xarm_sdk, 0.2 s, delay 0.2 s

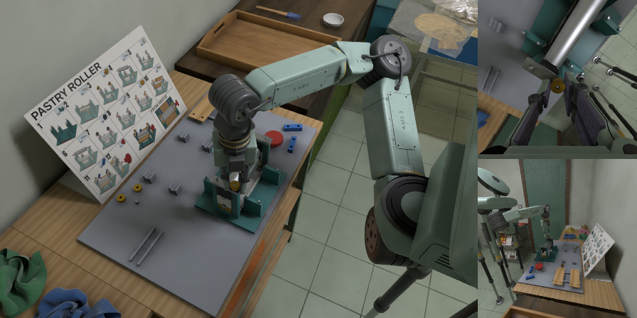R 577 9 174, 0 0 -100, -83 -56 0, 21. Camera 345 428 845, 30 -56 -77, -88 -47 0
arm.set_servo_cartesian([577.3, 8.9, 173.7, -179.8, -0.2, -55.9])
arm.set_gripper_position(148)

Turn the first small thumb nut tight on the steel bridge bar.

arm.set_servo_cartesian([576.2, 8.8, 173.9, -179.8, -0.1, -61.2])
arm.set_gripper_position(2)
